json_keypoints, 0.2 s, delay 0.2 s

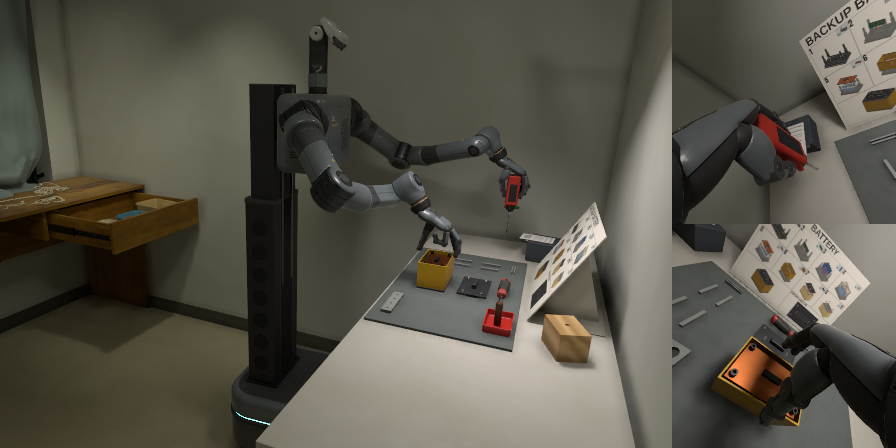R 490 -75 119, 0 -1 -100, 100 -7 0, 96, tips 17 -10 123, 29 103 124, 6 104 125, -13 40 66. L 694 284 244, 1 2 -100, -99 -16 -2, 36, tips 13 -21 123, 26 -72 125, 6 -75 125, -14 -67 121. Base. Camera 654 -1564 613, -31 91 -28, 94 33 3
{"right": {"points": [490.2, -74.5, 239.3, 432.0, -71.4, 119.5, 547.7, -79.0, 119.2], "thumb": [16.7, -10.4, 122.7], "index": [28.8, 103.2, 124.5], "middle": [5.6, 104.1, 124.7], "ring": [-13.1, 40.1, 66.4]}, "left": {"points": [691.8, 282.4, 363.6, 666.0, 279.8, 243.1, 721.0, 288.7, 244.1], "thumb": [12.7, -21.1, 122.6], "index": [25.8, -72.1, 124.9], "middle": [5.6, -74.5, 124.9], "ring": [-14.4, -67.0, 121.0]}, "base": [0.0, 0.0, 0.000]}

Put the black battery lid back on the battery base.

{"right": {"points": [561.2, -81.1, 238.7, 516.6, -77.4, 118.8, 605.4, -83.3, 118.7], "thumb": [16.8, 5.7, 123.9], "index": [27.4, 88.3, 124.9], "middle": [5.6, 90.0, 124.7], "ring": [-13.2, 40.1, 66.5]}, "left": {"points": [691.2, 282.1, 365.0, 672.9, 280.9, 244.7, 713.3, 287.4, 245.4], "thumb": [18.4, -52.9, 111.8], "index": [23.9, -52.5, 119.6], "middle": [5.6, -62.4, 121.7], "ring": [-14.6, -66.8, 121.0]}}
